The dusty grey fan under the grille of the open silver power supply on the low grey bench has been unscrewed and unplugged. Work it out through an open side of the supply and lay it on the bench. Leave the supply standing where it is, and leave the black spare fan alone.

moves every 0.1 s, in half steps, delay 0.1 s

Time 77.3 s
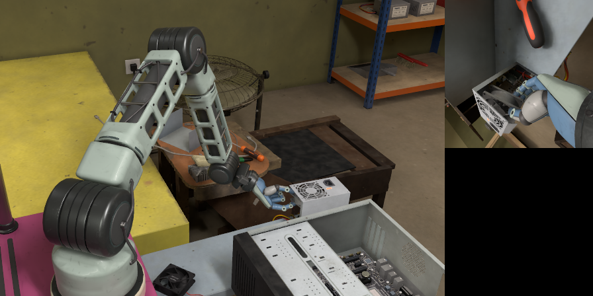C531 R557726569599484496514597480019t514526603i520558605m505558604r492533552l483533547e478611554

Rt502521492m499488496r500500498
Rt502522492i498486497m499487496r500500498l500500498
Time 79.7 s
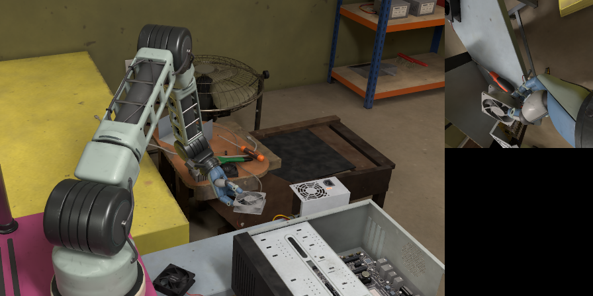C531 R518727568578492438502599490019t514525604i520557605m506556605r491536547l482535543e471611556

R466542480508530502500
R469556475506522502500
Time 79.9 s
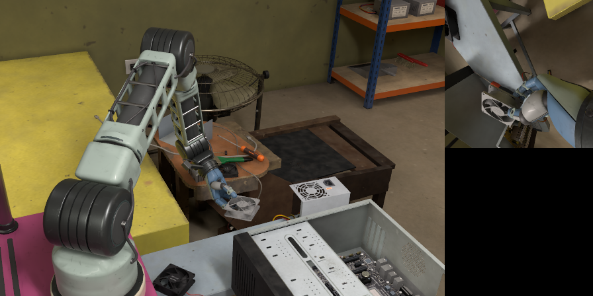C531 R514731567570494429501600492019t514525604i520557605m506556605r491536547l482535543e472614557

R479550478502514499500
R485536486502508499500
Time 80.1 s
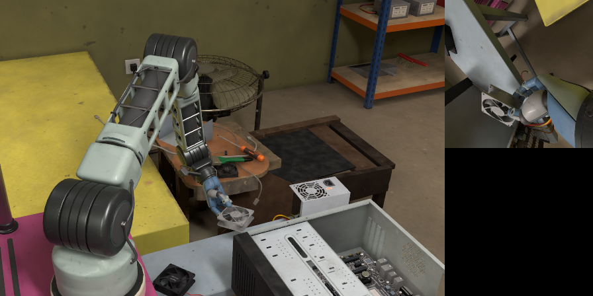C531 R510739563564495423500600494019t514525604i520557605m506556605r491536547l482535543e474620559

R492518492
hold
